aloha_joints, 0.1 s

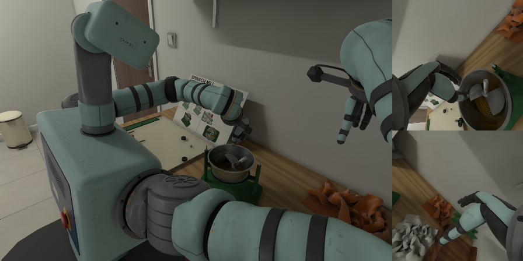R joints 80 99 -32 111 130 -109 74, 441 -347 397, 0 0 -100, 100 0 0, 81, tips 13 -10 103, 18 89 104, 3 89 105. L joints 100 19 -63 100 124 -159 166, 451 -57 233, 3 14 -99, -99 -16 -5, 30, tips 13 -18 105, 17 -61 106, 4 -61 105. Torso joints 230. Base. Camera -69 -441 629, 57 65 -50, 75 -66 0
[1.744, 0.330, -1.106, 1.748, 2.173, -2.777, 2.896, 0.37, 0.013, -0.018, 0.105, 0.017, -0.061, 0.106, 0.004, -0.061, 0.105, 1.403, 1.724, -0.551, 1.946, 2.277, -1.907, 1.287, 1.00, 0.013, -0.010, 0.103, 0.018, 0.089, 0.104, 0.003, 0.089, 0.105, 0.230, 0.000, 0.000, 0.000]

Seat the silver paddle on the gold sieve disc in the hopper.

[1.818, 0.245, -1.185, 1.607, 2.221, -2.789, 2.854, 0.37, 0.013, -0.018, 0.105, 0.017, -0.061, 0.106, 0.004, -0.061, 0.105, 1.404, 1.722, -0.552, 1.946, 2.276, -1.907, 1.289, 1.00, 0.013, -0.010, 0.103, 0.018, 0.089, 0.104, 0.003, 0.089, 0.105, 0.231, 0.000, 0.000, 0.000]
